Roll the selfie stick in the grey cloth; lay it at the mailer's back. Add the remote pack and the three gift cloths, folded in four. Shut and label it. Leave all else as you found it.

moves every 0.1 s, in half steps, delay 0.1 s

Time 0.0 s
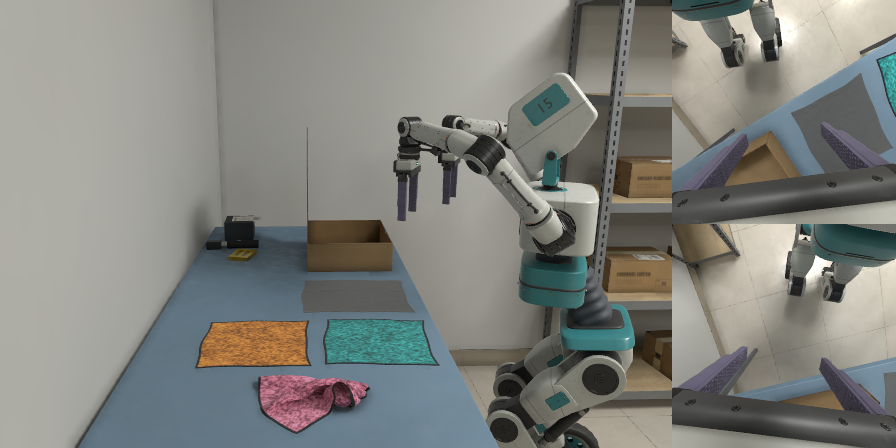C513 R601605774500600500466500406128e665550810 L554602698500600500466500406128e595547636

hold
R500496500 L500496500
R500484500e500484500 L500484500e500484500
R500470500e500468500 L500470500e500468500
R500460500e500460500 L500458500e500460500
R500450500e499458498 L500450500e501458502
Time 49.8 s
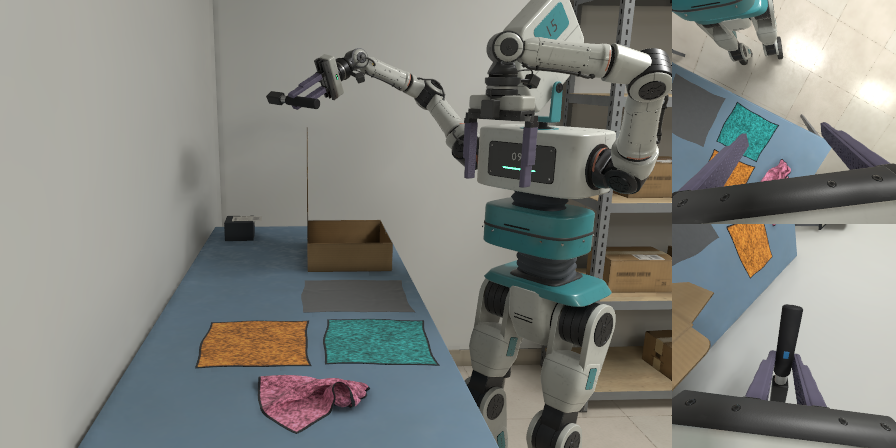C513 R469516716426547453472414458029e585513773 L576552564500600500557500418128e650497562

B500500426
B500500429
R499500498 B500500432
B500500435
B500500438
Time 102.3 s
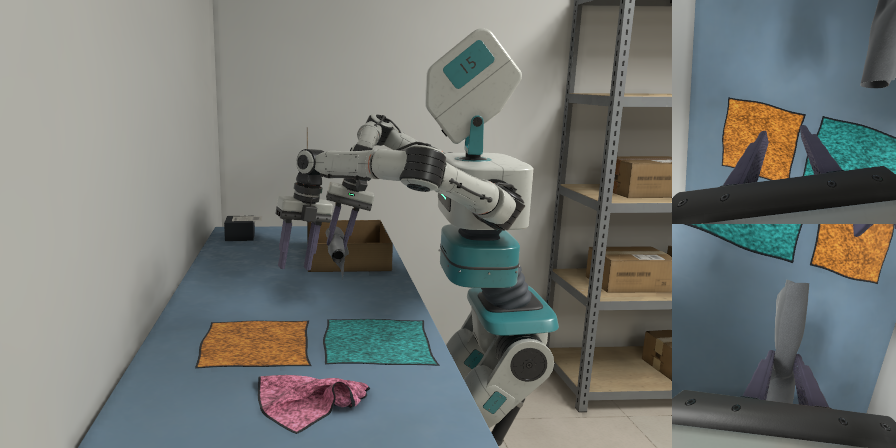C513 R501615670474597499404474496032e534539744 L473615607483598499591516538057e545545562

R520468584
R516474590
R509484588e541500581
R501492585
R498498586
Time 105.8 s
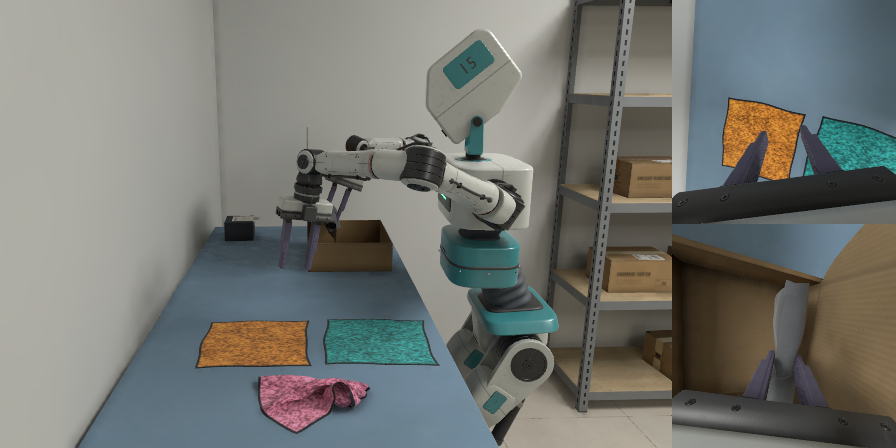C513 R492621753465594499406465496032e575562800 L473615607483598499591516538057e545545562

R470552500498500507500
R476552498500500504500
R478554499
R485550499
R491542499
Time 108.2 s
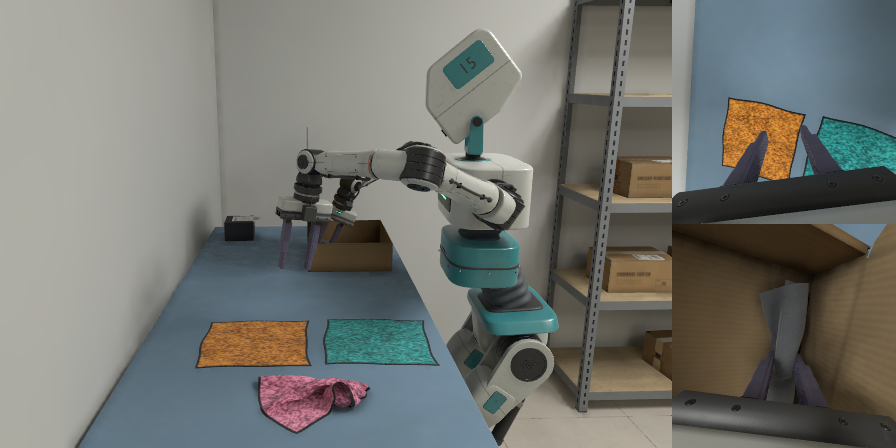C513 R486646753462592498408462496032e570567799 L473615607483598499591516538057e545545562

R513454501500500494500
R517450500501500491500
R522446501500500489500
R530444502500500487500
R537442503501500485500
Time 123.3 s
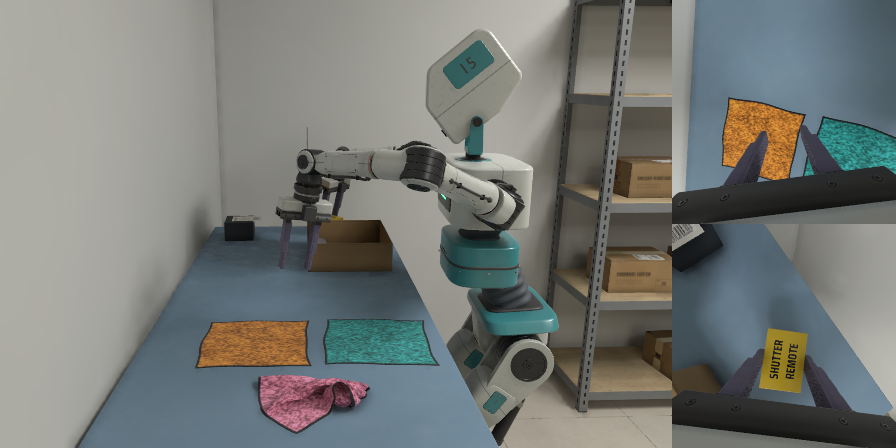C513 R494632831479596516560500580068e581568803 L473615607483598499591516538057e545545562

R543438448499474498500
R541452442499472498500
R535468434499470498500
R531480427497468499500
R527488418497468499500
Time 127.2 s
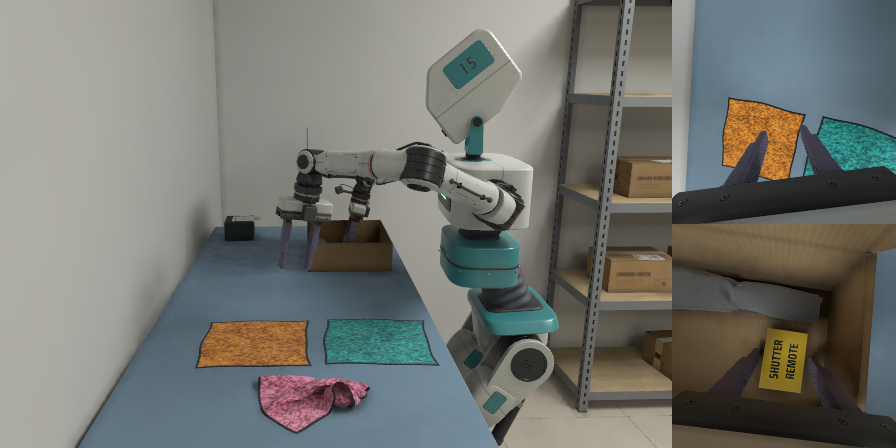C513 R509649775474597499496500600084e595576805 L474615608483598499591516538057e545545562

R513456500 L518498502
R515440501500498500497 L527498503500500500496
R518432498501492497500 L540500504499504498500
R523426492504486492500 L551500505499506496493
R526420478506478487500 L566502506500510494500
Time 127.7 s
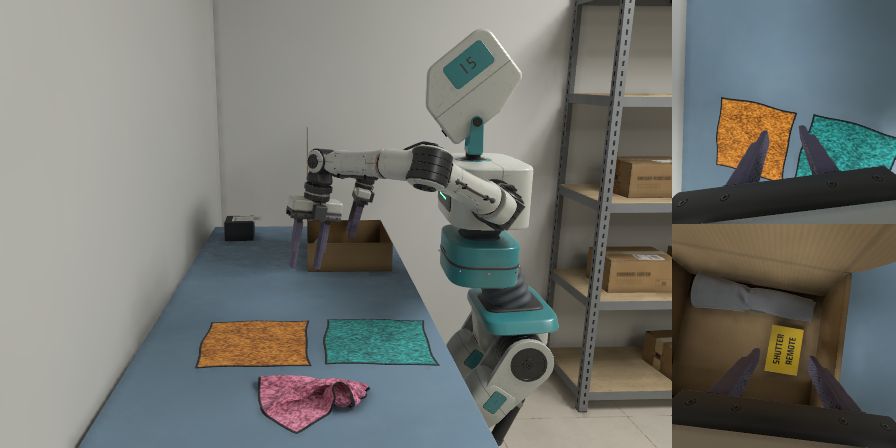C513 R514632775476597499491499600081e598576805 L483615608483599499592516536050e549544558

R527418462505472485496 L579502507499514492500
R528436454506470487500 L576502508498514490500e525496480
R527460447506468487496 L565502508499512492496e520494486
R526480444505466490500 L551504507500510494500
R524490438504464492496 L542504504500506496500
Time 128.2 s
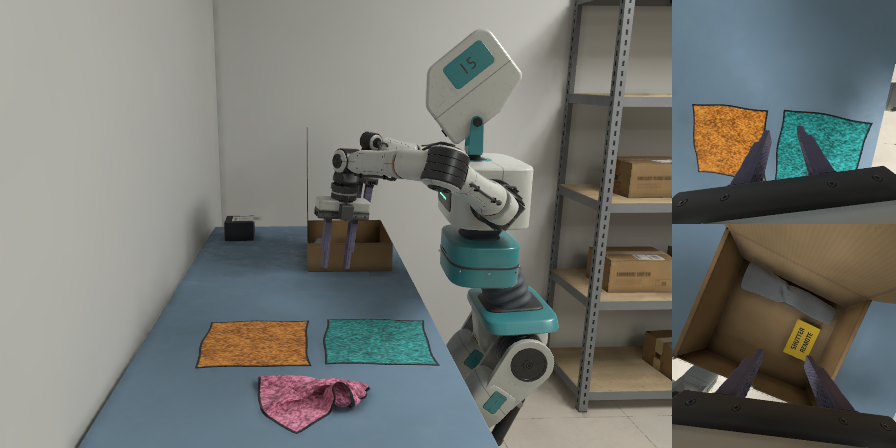C513 R521617762487599499462496592073e589570804 L502615610490599500596510524046e555544552

R523496434502466493500 L536504504499506496500
R523496430502466493496e462472489 L532502505499506496497
R523496423502464493500 L529502504499506496500
R522496420502464495496 L527502503501506497500
R520498416502466493500 L527504503501506497500
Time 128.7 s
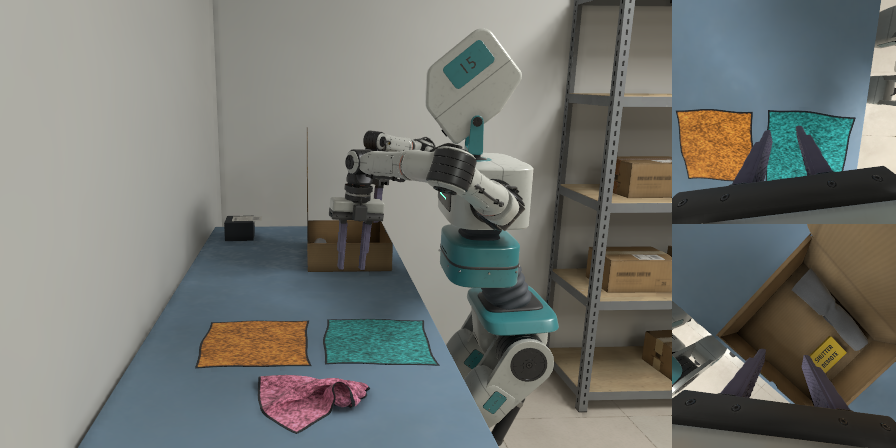C513 R528616741494600499432496574061e577563801 L511616611492600500598508519043e558545549

R520498416502466493496 L527504503499506498500
R518498415502466493500e434460460 L527504503499506496500
R517500413500466496496 L529504504500506496496
R514500412499466496500 L530504502501508497500
R512500410499468496496 L530504502501508497494
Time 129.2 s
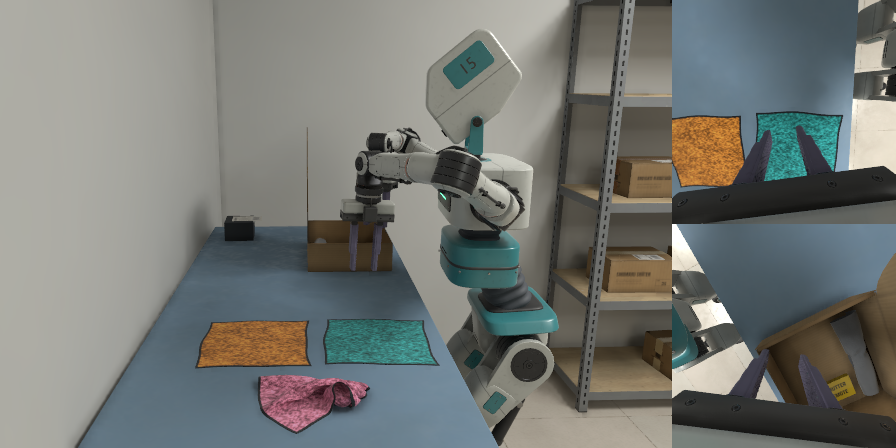C513 R533616717499600500412499547053e557553788 L519617612495600500599505512039e560546547

R509502409497470499500 L533504503503508497500
R510506407496470500496 L533504503503508497500e515504488
R511506402494470500500 L533506503503508497500e516502490
R510508400494470502496e449480419 L535506502503508497496
R507510397494470502500 L534506500503508497500
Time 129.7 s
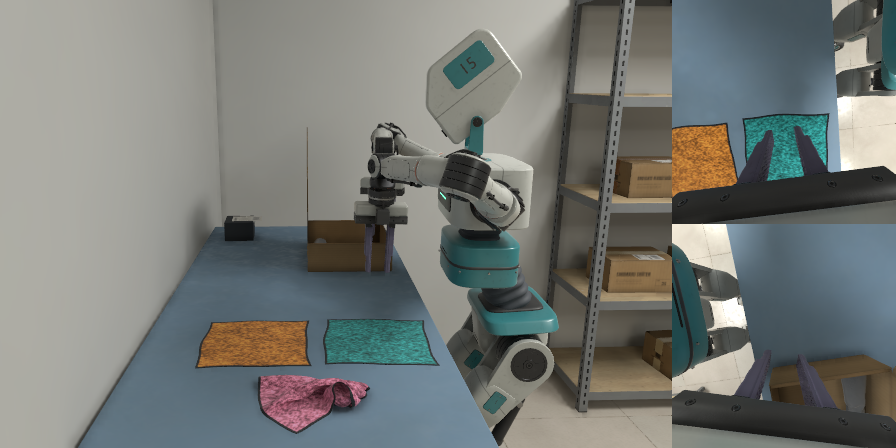C513 R535617691500600498402500520041e540547767 L528619613497600503600503505033e564547544

R506510400496472500496 L532506499503508497500
R504510419496478500500 L526506501503508497500
R504508441496484501496 L520504501503506497500
R502504470 L511500500
R499500492498498501500
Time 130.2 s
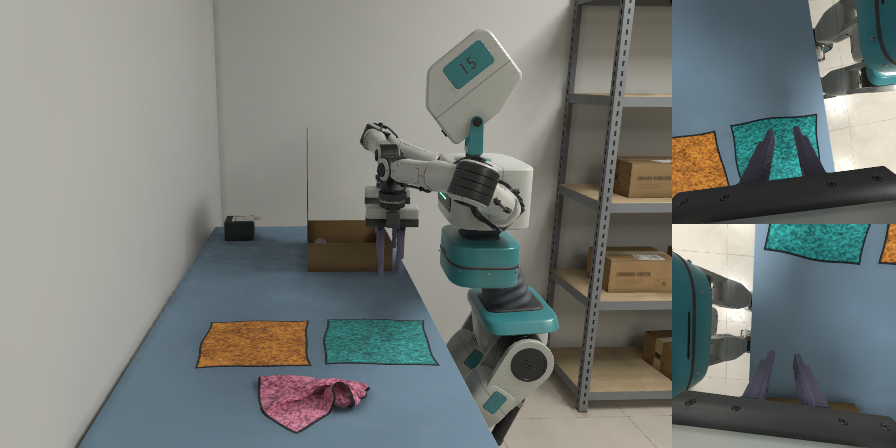C513 R537620671500600496400500501033e532547749 L534620613500600505600500499033e567550542

L501500502
hold
R500500500
hold
B499500501
B499500506
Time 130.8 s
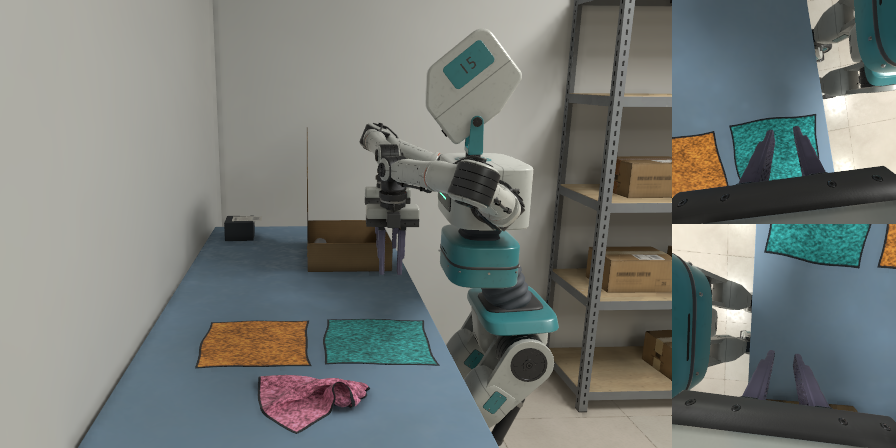C513 R537620671500600495400500501033e532547749 L534620613500600505600500499033e567550542

B500500512
B500500518
B500500524
B500500530
L501500497 B500500535
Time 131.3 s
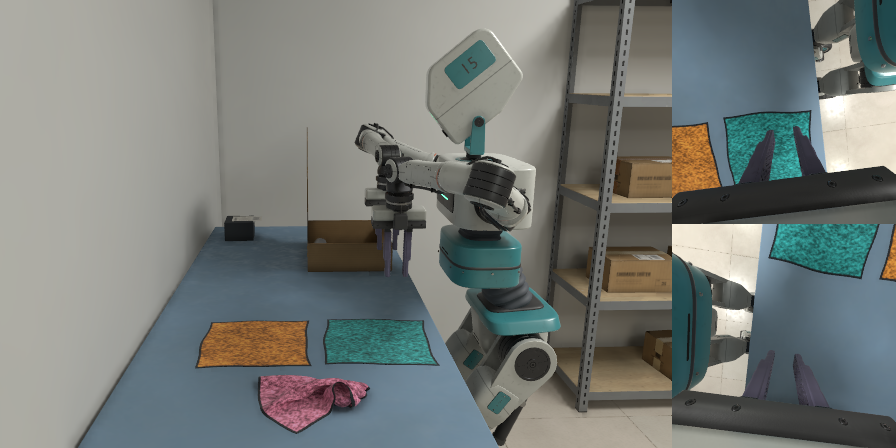C513 R537620665501600495400500493033e526547743 L539620607499600505600500507033e577550538

R499500498 B500500540
B500500546
B500500551
B500500556
B500500560
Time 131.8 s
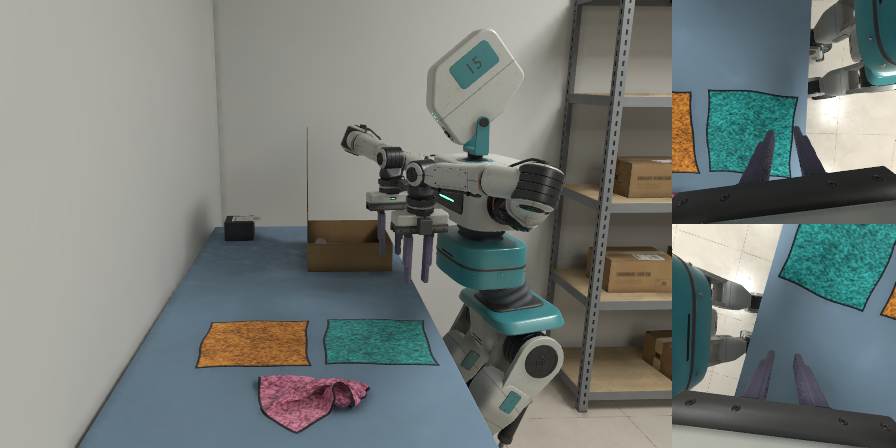C513 R538620651502600495403500475033e513547725 L552620594498600505597500525033e602550534

B500500564
B500500568
R502500499 B500500571
B500500574
B500500577
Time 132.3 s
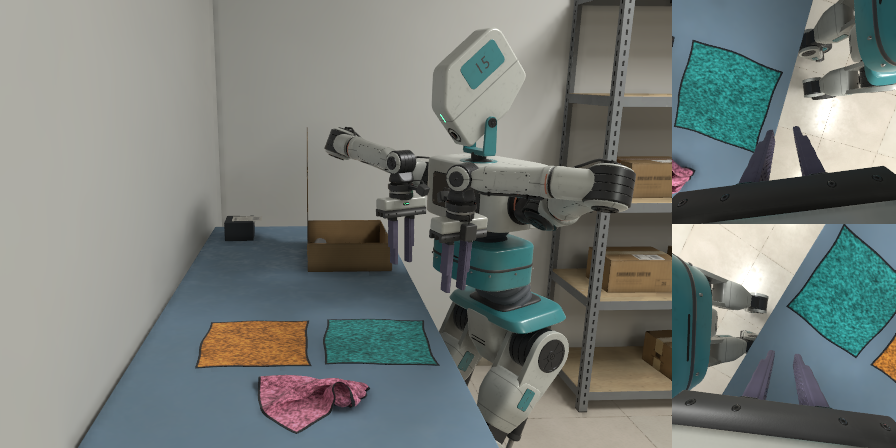C513 R546620632503600496413500450033e501547696 L573620580497600505587500550033e638550536

B500500579
B500500580
B500500581
B500500583
B500500583
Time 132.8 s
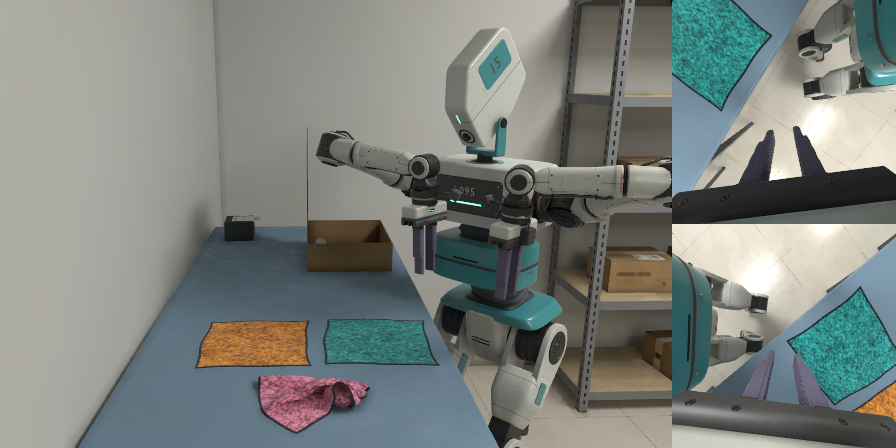C513 R560620612504600497433500426033e498547660 L602620572496600503567500575033e678550550

B500500582
B500500582
B500500581
B500500580
B500500578
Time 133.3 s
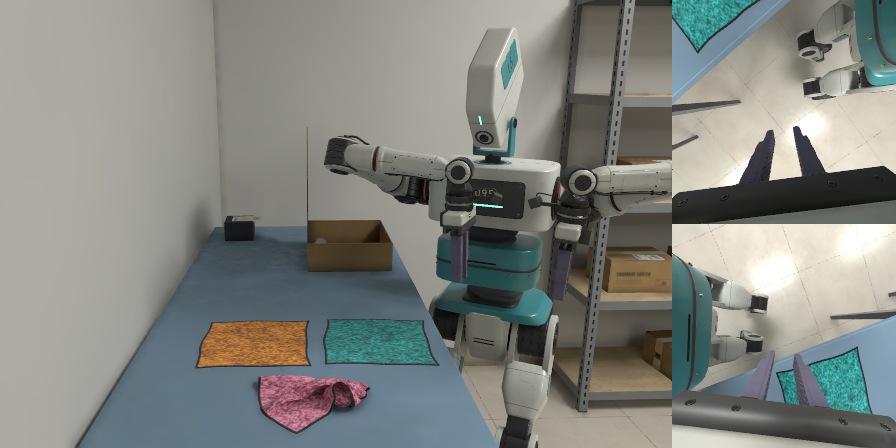C513 R580620599505600498460500408033e506547624 L633620574495600502540500592033e711550577

B500500575
B500500572
B500500569
B500500566
B500500562
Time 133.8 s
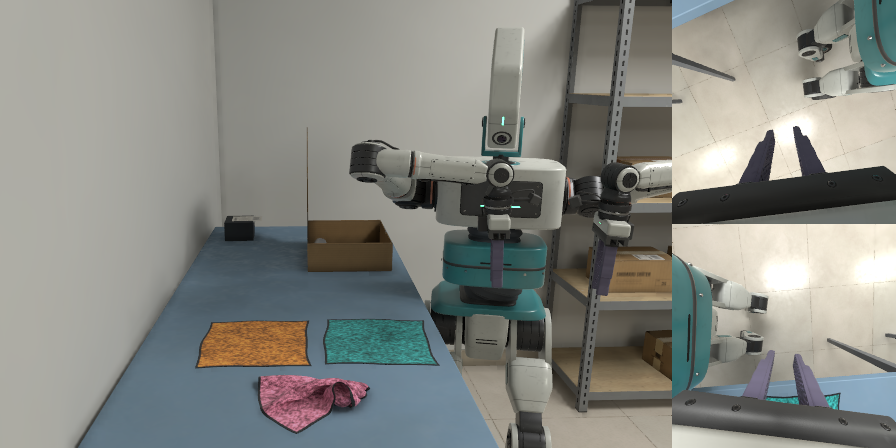C513 R600620592505600500487500401033e522547597 L658620583494600500513500599033e733550607

B500500557
B500500553
B500500548
B500500543
B500500538
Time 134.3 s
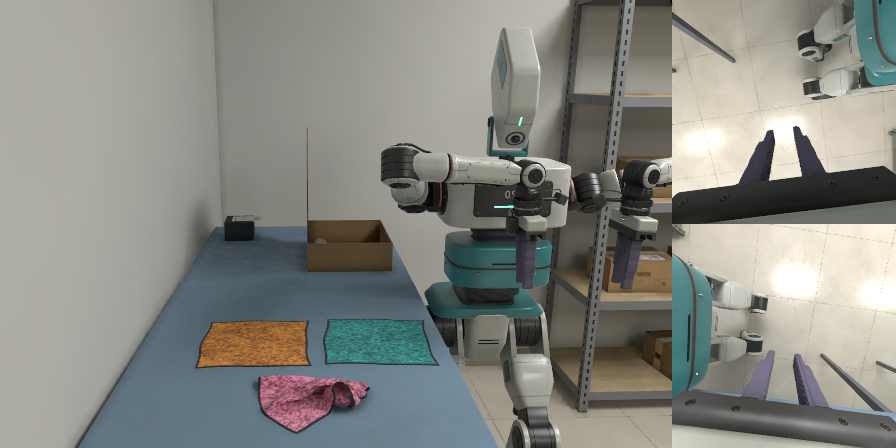C513 R615620591505600501507500400033e538547580 L674620594494600499493500600033e742550632

B500500532
B500500526
R497500499 B500500520
B500500515
L497500499 B500500509
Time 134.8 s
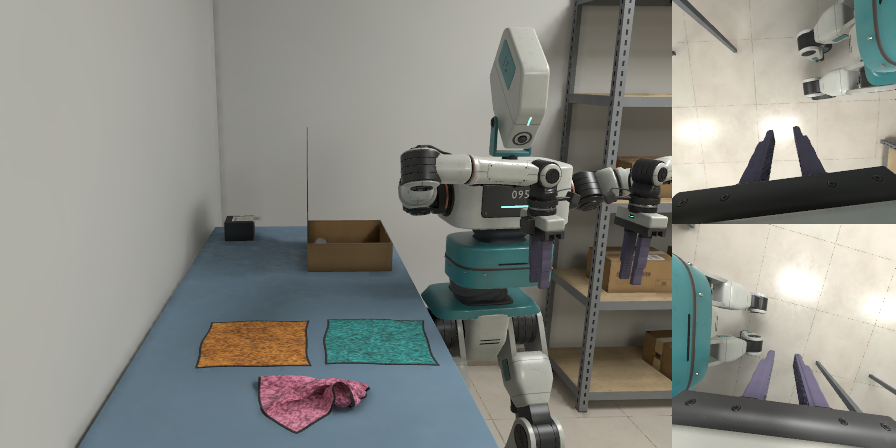C513 R622620592505600501516500401033e546547573 L680620600495600499484500599033e745550645

B501500503
B509500500
B522500499
B535500500
B546500500
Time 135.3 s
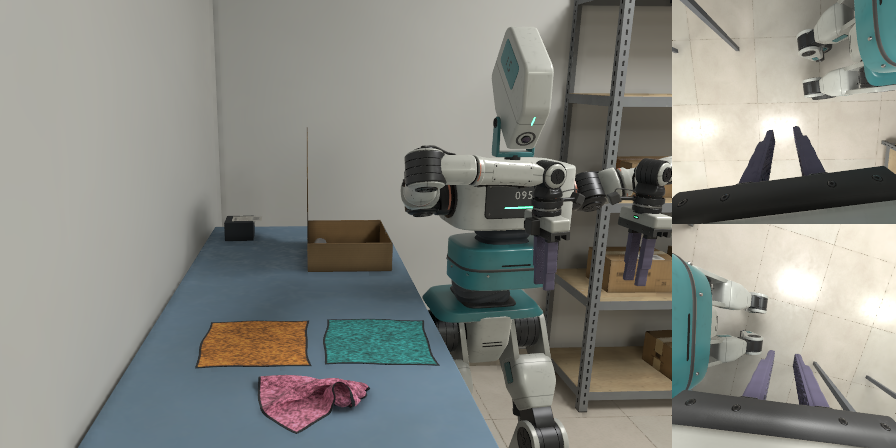C513 R624619584505600501517500401033e548547564 L682620591495600498483501599033e746550636

B554500500
B559500500
B560500500
B559500500
B554500500
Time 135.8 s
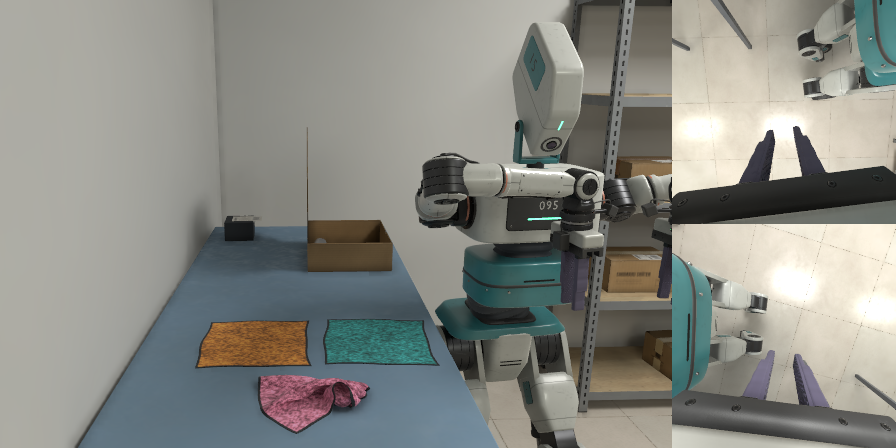C513 R630620551505600501517500401033e554547533 L687620559495600499483500599033e752550605

B546500500
B536500500
B525500501
B512500500
B502500498
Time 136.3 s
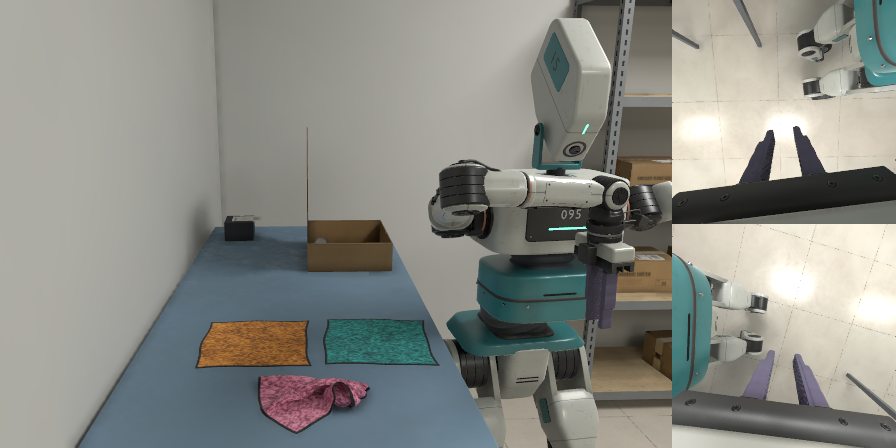C513 R633620533505600501517501401033e557547515 L691620541495600499483500599033e755550587

B498500493
B499500487
B500500481
B501500475
B501500468
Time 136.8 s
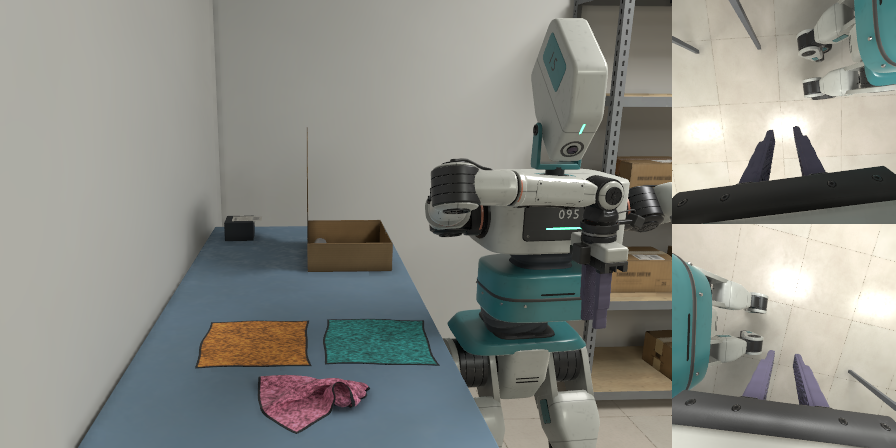C513 R628620534505600501511500401033e551547519 L686620539495600499489500599033e753550580

B501500462
L499500498 B500500457
R498500501 B500500453
R498500501 B500500448
B500500443
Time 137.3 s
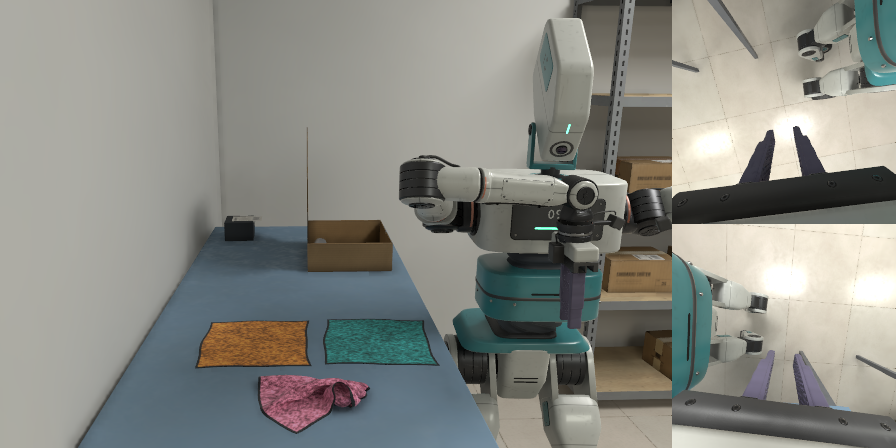C513 R615620534505600500494500400033e537547533 L673620528495600500506500600033e746550557

B500500438
B500500434
B500500431
B500500428
L498500501 B500500424
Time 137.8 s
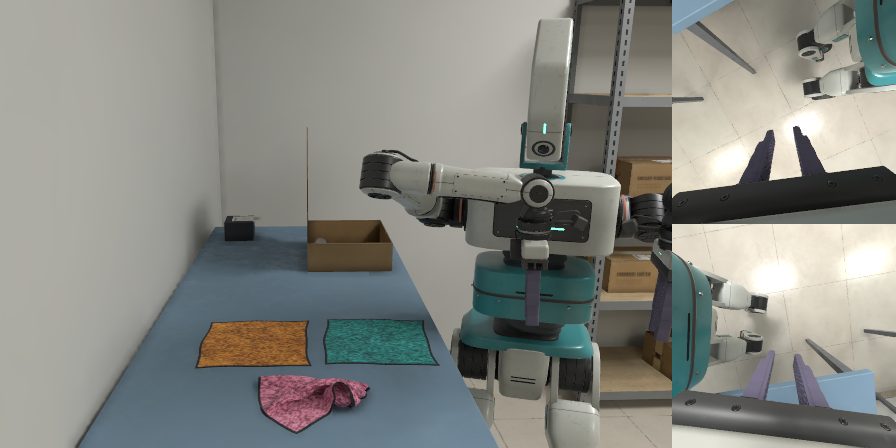C513 R596620539505600499468500405033e520547558 L650620518495600502532500595033e728550527

B500500422
B500500420
B500500419
B500500418
B500500418
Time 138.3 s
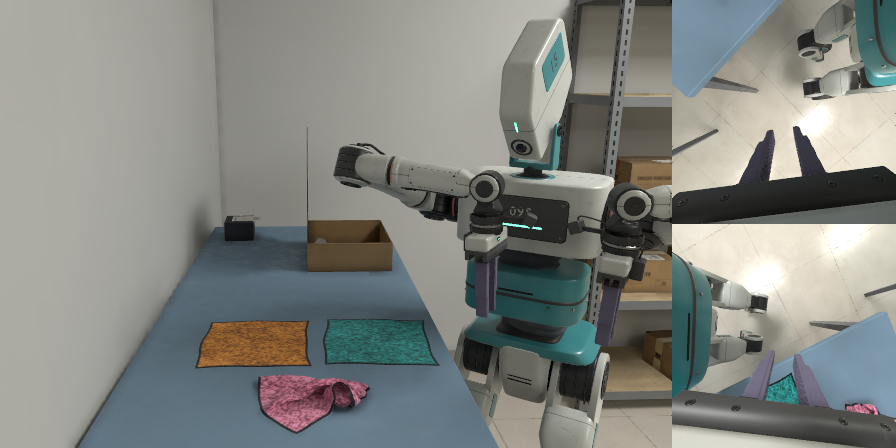C513 R575620550504600497440500420033e509547593 L621620514496600503559500580033e697549499

B500500417
B500500418
B500500419
B500500420
B500500421
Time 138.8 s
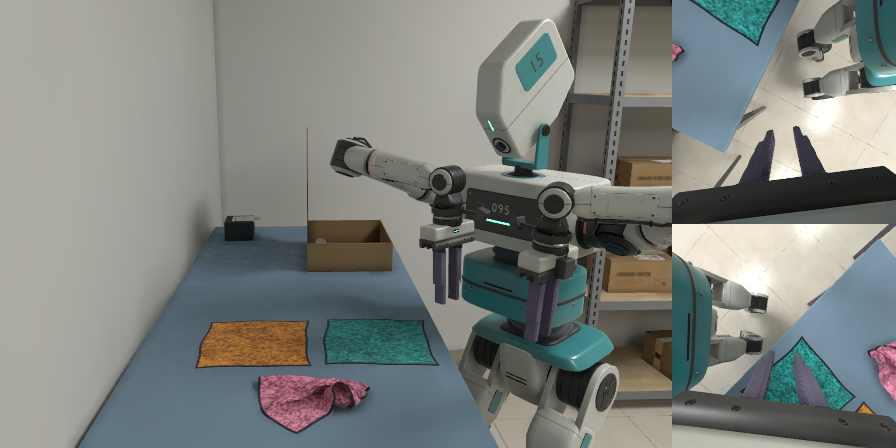C513 R559620569503600496418500443033e509547629 L591620520497600504582500558033e659549481

B500500424
B500500427
B500500430
B500500433
B500500437
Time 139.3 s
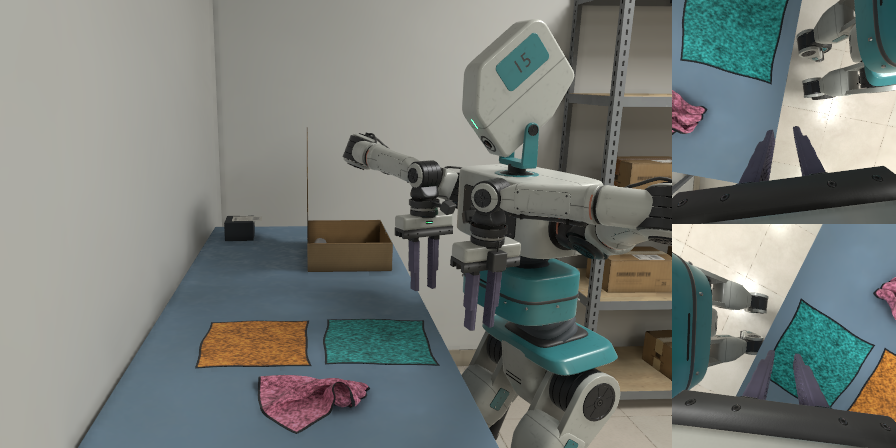C513 R550620588502600495405500468033e519547660 L567620532498600505595500532033e621549476

B500500441
B500500446
B500500451
B500500456
B500500461
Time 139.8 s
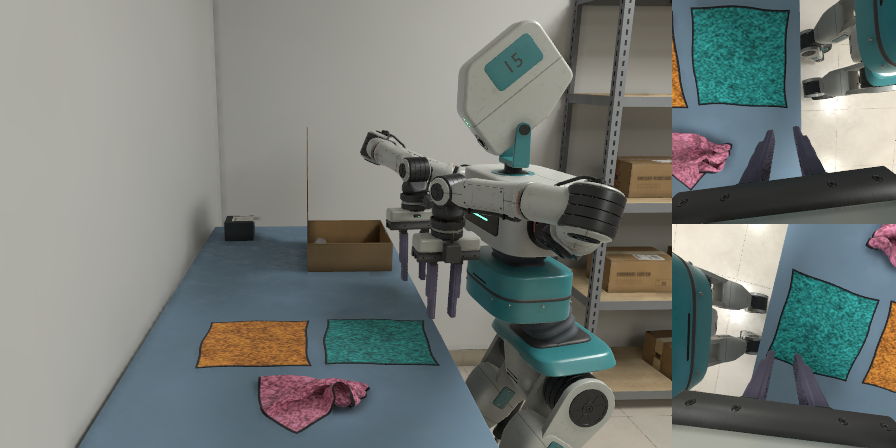C513 R547620603501600495401500488033e532547680 L552620546499600505599500513033e594549479

L501500497 B500500466
B500500472
B500500479
B500500485
R499500498 B500500491
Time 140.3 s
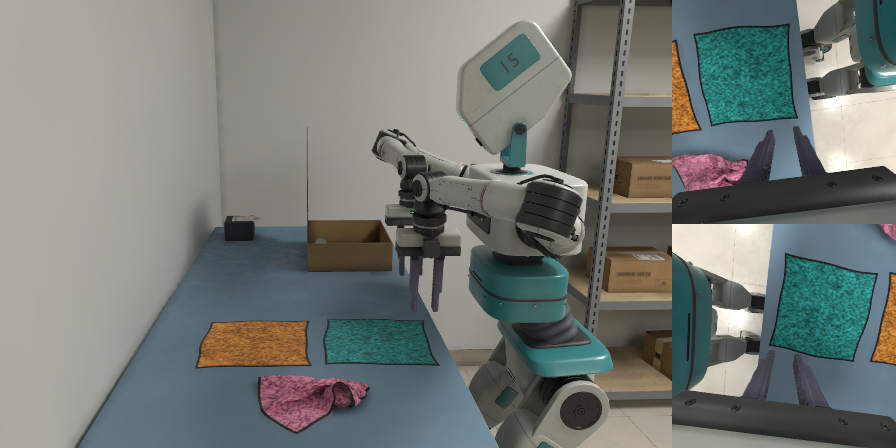C513 R547620611500600495400500498033e539547689 L546620553500600505600500503033e582550482

hold
hold
hold
hold
R506524500 L508524504
R514552497 L515552507
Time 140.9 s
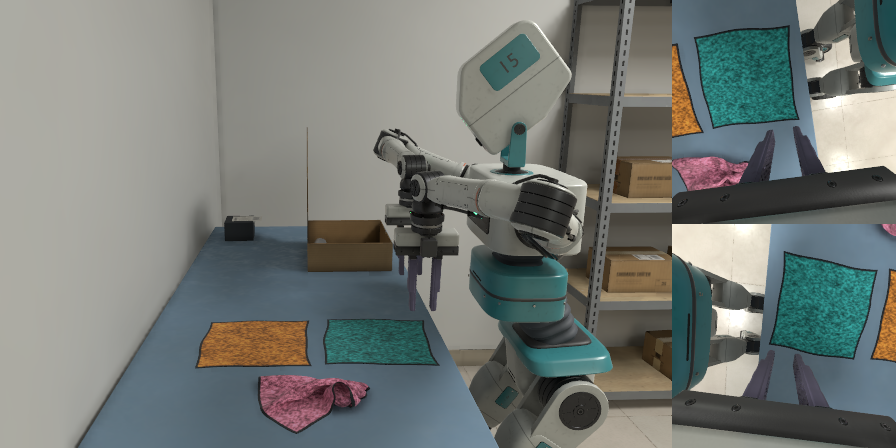C513 R547620611500600495400500498033e539548689 L546620553499600505600501502033e581550483

R521574494500502500500 L522574507500502500500
R524586495500502500497 L524586508500504500497
R522584496500502500500 L522582509e480520503
R516572498 L515570507500502500500e479516506
R508556499498502501500 L510556505e482516504
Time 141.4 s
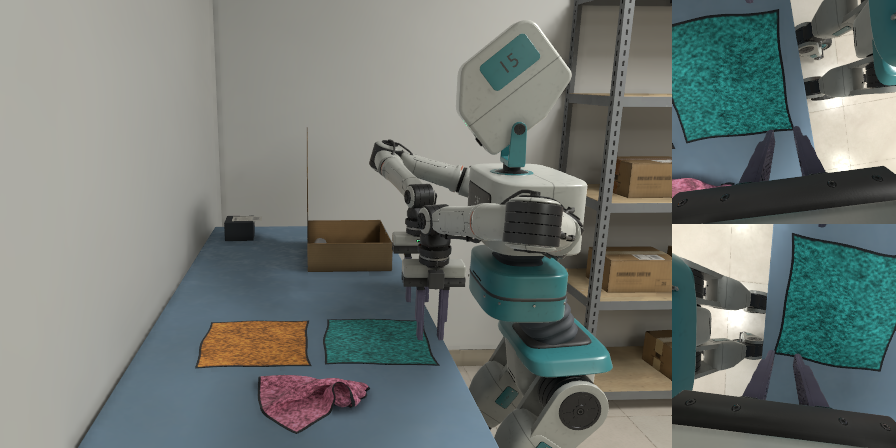C513 R552641610500600495400500500033e535558684 L552641555500600505600500500032e575557483

R502544499 L504544500
R500532500 L500532500
R500524500 L498524501e492520501
R500516500 L498516501e497522497
R500510500 L499510498e502516495
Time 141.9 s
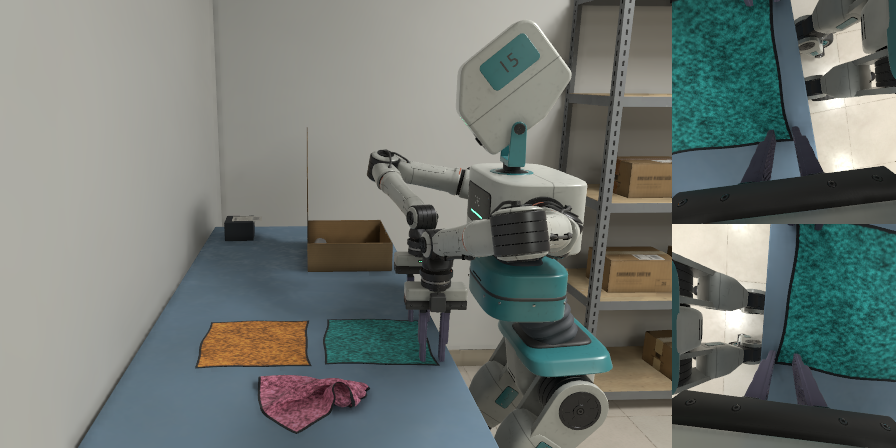C513 R553652610500600495400500500030e534563683 L553652556500600505600500500030e573562484

R500506500 L499506498
hold
hold
R500506500499500498492 L500506500500500500492
hold
hold
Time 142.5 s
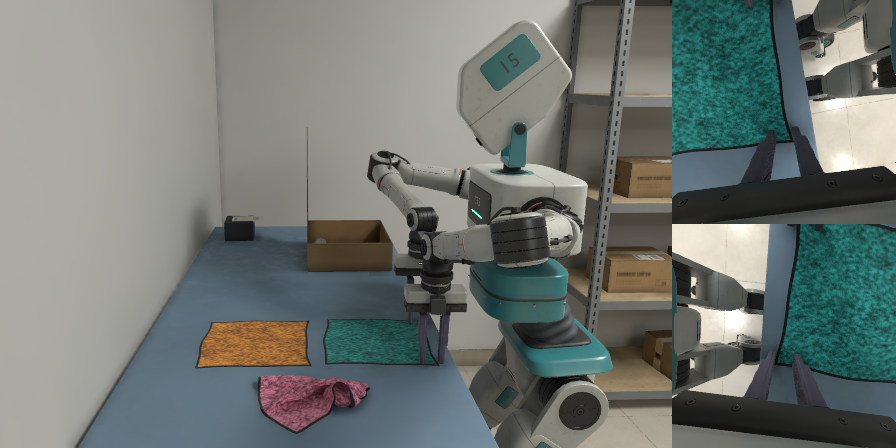C513 R553652610500600494400500500030e534563683 L553652556499600505600501500030e573562483

hold
hold
hold
R501506502502500499494 L499506498501500497495
hold
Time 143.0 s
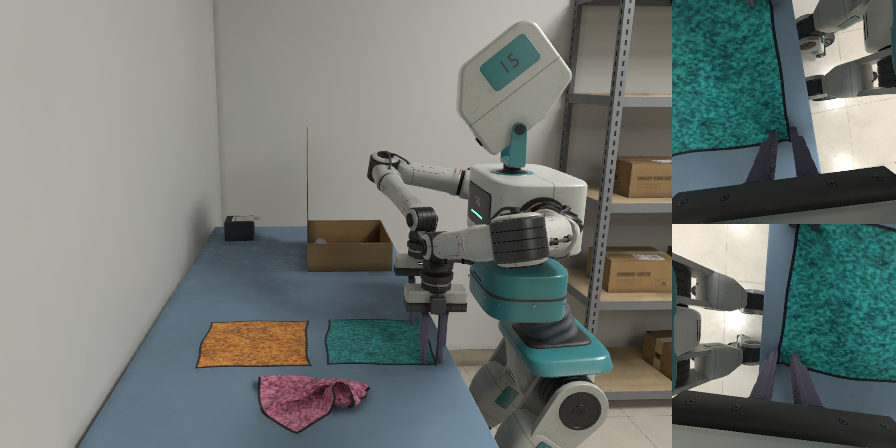C513 R553652610500600494400500500017e534563683 L553652556500600505600500500018e573562483

L501506497500500500500
hold
R501506502499500498494 L501506497500500500493
hold
hold
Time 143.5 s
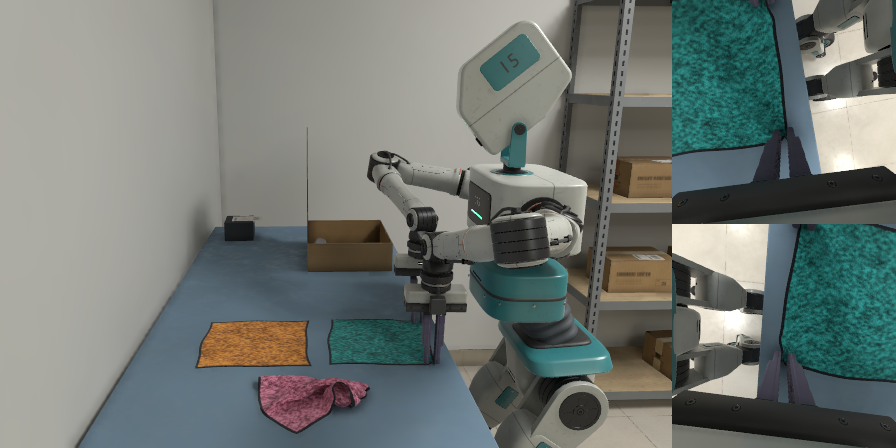C513 R553652610500600494400500501012e534563683 L553652556499600505600501499011e573562483

hold
R503506501502500499495 L501506497499500498495
hold
R501506504502500499497 L499506498499500498497
hold
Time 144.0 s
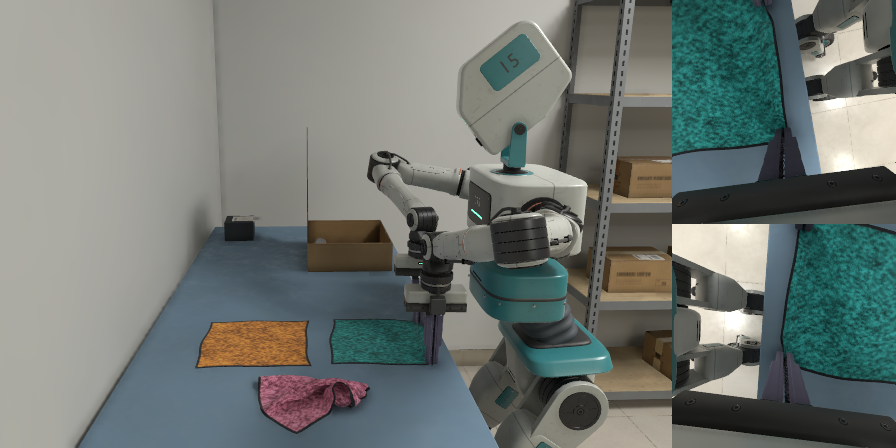C513 R553652609499600494400500500002e534563683 L553652556500600505600501499000e573562483

hold
hold
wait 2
L502498499
L502490499500500500536
L496490500
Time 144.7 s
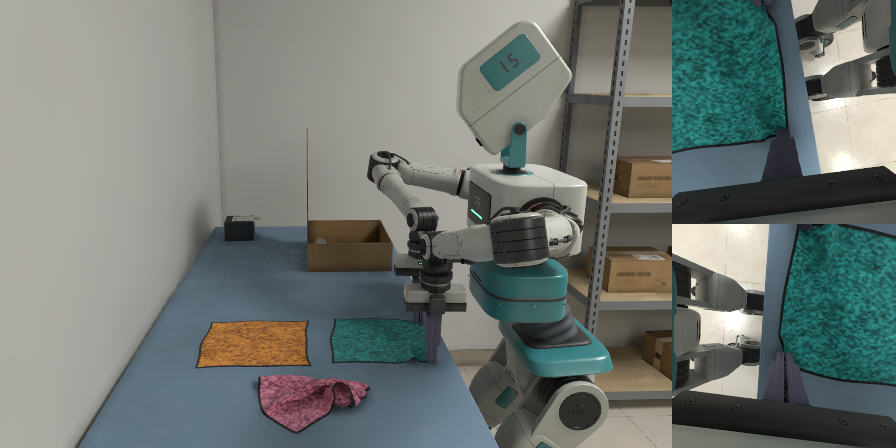C513 R553652610500600494400500500002e534563683 L553651556500600505600500499000e573562483

L492494501
L484498508
L482500515
L487502511
hold
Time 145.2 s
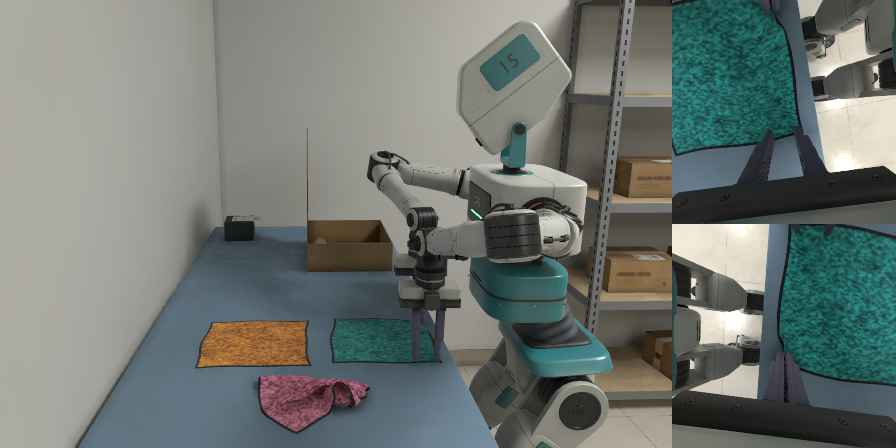C513 R553652610500600494400500500002e534563683 L549650558500600505600500499036e570561486

L500504500
hold
L500506500
L500508500
L500508500
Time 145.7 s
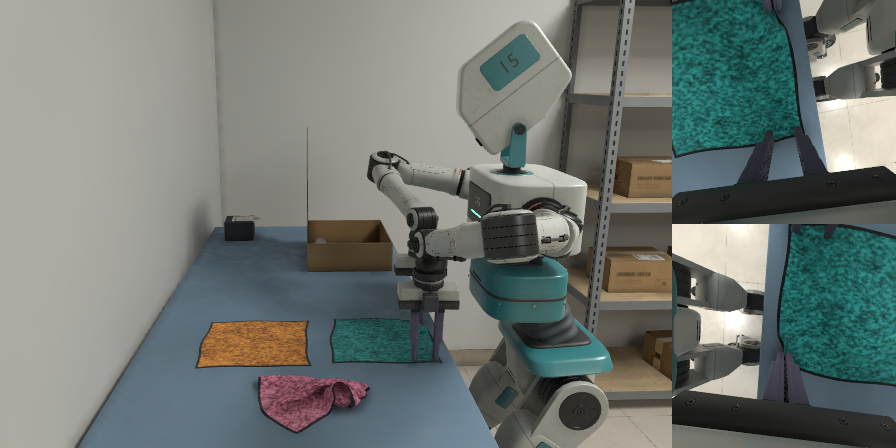C513 R553652610500600494400500500002e534563683 L549652558500600505600500499036e569562486

L500506500
L500506500
hold
hold
L500506500500500500492
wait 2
L500506500502500499490
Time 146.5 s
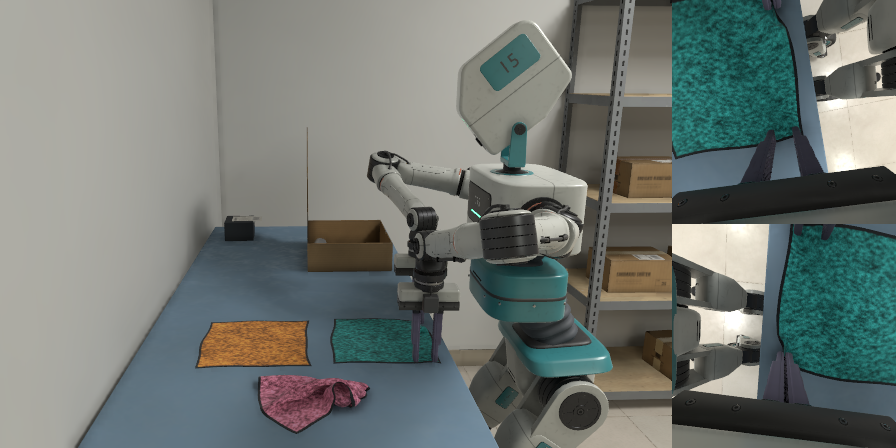C513 R553652610499600494400500500002e534563683 L549652558500600505600500499029e569562486

hold
L500506500500498500509
hold
hold
hold
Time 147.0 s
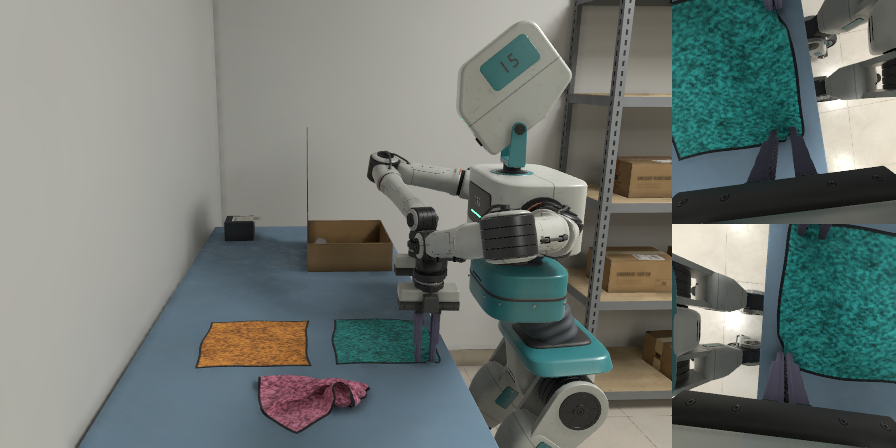C513 R553652610499600494400500500002e534563683 L549652558500600505600500500029e569562486

hold
L500506500502502499492
hold
L500506500500500500500
hold
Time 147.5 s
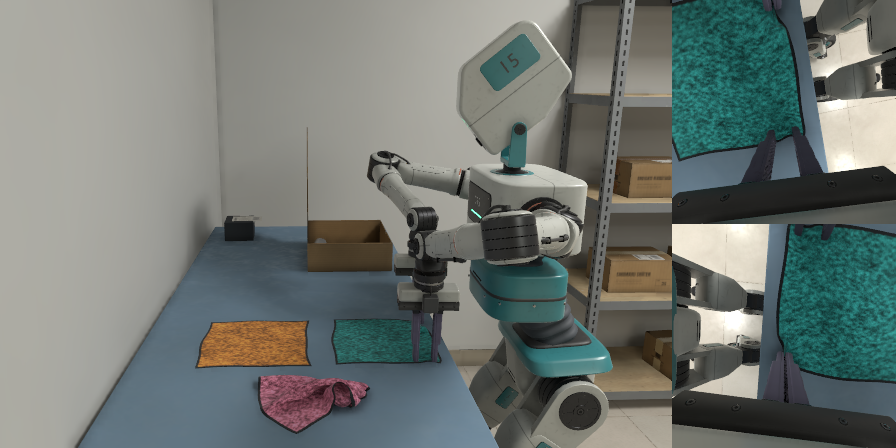C513 R553652610499600494400499500002e534563683 L549652558500600505600500499022e569562486

hold
hold
L500506500500500500494
hold
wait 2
L499506498502500499496
